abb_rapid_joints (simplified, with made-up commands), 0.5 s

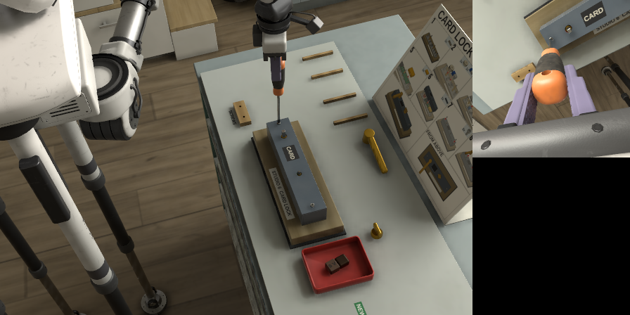R joints -70 106 67 120 64 102 141, 609 41 1121, -1 1 -100, -29 -96 -1, 31. Torso joints 668. Base. Camera 374 -912 2013, 8 64 -77, 97 -24 -10
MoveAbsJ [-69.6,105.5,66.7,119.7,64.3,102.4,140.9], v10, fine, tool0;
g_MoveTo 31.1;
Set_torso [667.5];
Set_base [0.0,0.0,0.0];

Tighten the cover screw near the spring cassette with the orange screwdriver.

MoveAbsJ [-71.6,110.7,68.5,118.8,60.8,98.3,119.1], v50, fine, tool0;
g_MoveTo 22.6;
Set_base [-0.1,-0.1,0.0];
